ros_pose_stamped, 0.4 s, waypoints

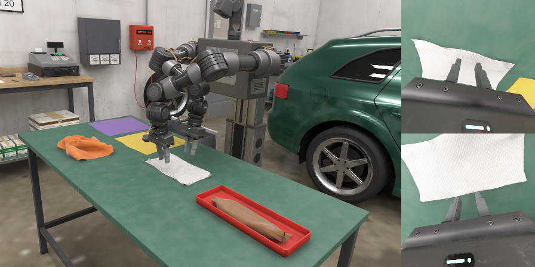R 402 97 868, 16 0 -99, 1 -100 0, 33. L 548 99 868, -16 0 -99, 1 -100 0, 33. Base. Camera 1292 1080 1389, -66 -68 -31, -73 68 5
right_pose: {position: {x: 0.4021, y: 0.0973, z: 0.8679}, orientation: {x: -0.997, y: -0.004, z: -0.081, w: 0.000}}
right_gripper: {position: 0.0326}
left_pose: {position: {x: 0.5479, y: 0.0988, z: 0.8680}, orientation: {x: -0.997, y: -0.004, z: 0.081, w: 0.001}}
left_gripper: {position: 0.0326}
base: {forward: 0.0000, left: 0.0000, turn_left: 0.000}

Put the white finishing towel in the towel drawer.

right_pose: {position: {x: 0.4060, y: 0.0971, z: 0.8147}, orientation: {x: -0.996, y: -0.004, z: -0.087, w: -0.001}}
right_gripper: {position: 0.0341}
left_pose: {position: {x: 0.5447, y: 0.0988, z: 0.8144}, orientation: {x: -0.993, y: -0.004, z: 0.122, w: 0.000}}
left_gripper: {position: 0.0356}
